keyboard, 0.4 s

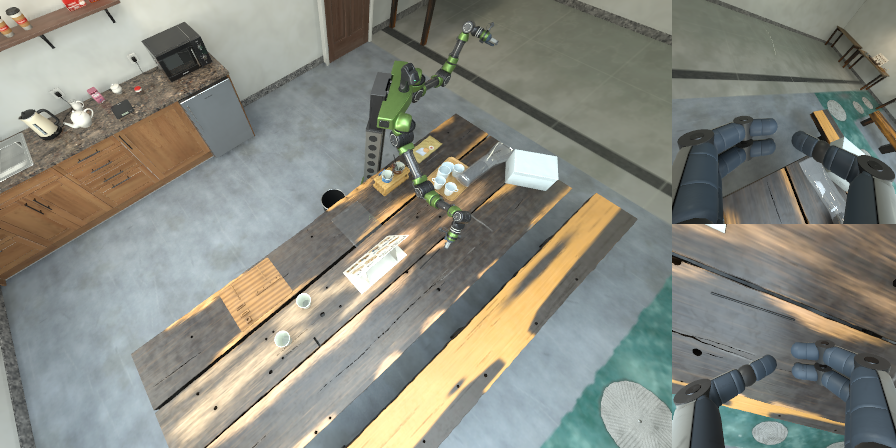R 593 1664 708, -2 100 4, 41 -2 91, 14, tips 0 -16 129, 12 15 131, -12 15 131. L 1059 1251 2043, 86 51 -4, 18 -37 -91, 14, tips 0 16 129, 12 -15 131, -12 -15 131. Base. Camera 1850, -6 89 46, 100 6 0

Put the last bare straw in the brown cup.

R> a4 f88 w4 k2 l1
